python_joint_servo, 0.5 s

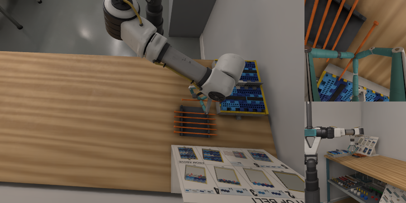R joints 93 64 -103 69 -85 78 64, 577 -480 21, 1 1 -100, -50 86 0, 4, tips 0 -10 166, 6 5 166, -6 5 166. Torso joints 348. Base. Camera 511 -807 682, -19 28 -94, 84 55 0
arm.servo_j([1.626, 1.125, -1.794, 1.206, -1.487, 1.368, 1.114])
arm.gripper.move(0.004)
arm.move_thumb(0.000, -0.010, 0.166)
arm.move_index(0.006, 0.005, 0.166)
arm.move_middle(-0.006, 0.005, 0.166)
torso.move(0.348)
base.move(0.000, 0.000, 0.000)

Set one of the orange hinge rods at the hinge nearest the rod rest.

arm.servo_j([1.634, 1.010, -1.823, 1.089, -1.450, 1.359, 1.107])
arm.gripper.move(0.001)
arm.move_thumb(0.000, -0.007, 0.165)
arm.move_index(0.006, 0.003, 0.166)
arm.move_middle(-0.006, 0.003, 0.166)
torso.move(0.347)
